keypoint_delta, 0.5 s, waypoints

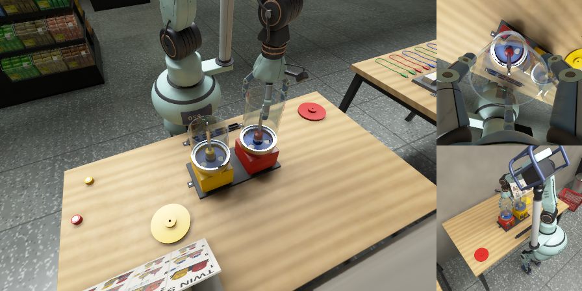R 129 411 530, -1 100 0, -92 0 -39, 118, tips 0 -69 148, 57 32 147, -57 32 147. Base. Camera 718, -2 76 65, 100 3 0

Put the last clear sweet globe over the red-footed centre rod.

R500535501487500494514501505t500510502i481490501m519490501 B500500500
